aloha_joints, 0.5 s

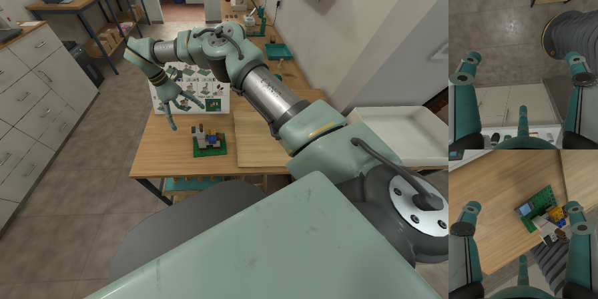R joints 98 2 -115 51 -112 115 -3, 593 -97 1000, -13 -29 -95, -98 -13 17, 142, tips 0 -82 147, 71 41 147, -71 41 147. L joints 17 110 1 121 -103 117 -99, 291 449 1166, 0 0 -100, 0 -100 0, 142, tips 0 82 147, 71 -41 147, -71 -41 147. Torso joints 414. Base. Head -27 56. Camera 89 -30 1437, 50 -25 -83, -45 -89 0
[0.293, 1.919, 0.014, 2.116, -1.801, 2.036, -1.736, 1.00, 0.000, 0.082, 0.147, 0.071, -0.041, 0.147, -0.071, -0.041, 0.147, 1.715, 0.033, -2.005, 0.883, -1.963, 2.008, -0.044, 1.00, 0.000, -0.082, 0.147, 0.071, 0.041, 0.147, -0.071, 0.041, 0.147, 0.414, 0.000, 0.000, 0.000, -0.468, 0.978]

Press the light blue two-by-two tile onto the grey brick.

[0.286, 1.919, 0.020, 2.116, -1.799, 2.035, -1.732, 1.00, 0.000, 0.082, 0.147, 0.071, -0.041, 0.147, -0.071, -0.041, 0.147, 1.856, -0.139, -2.077, 0.641, -1.904, 2.228, -0.280, 1.00, 0.000, -0.082, 0.146, 0.071, 0.041, 0.147, -0.071, 0.041, 0.147, 0.414, 0.000, 0.000, 0.000, -0.467, 0.978]
